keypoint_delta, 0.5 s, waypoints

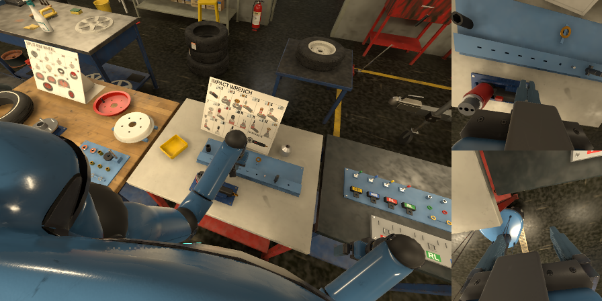R 446 748 53, 0 100 0, 94 0 -34, 94. L 49 747 412, 4 99 10, 94 -1 -34, 5. Base. Camera 1724, 1 83 55, 100 -1 0

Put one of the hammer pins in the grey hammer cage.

R500500500 L369469478493500500503499496 B500500500
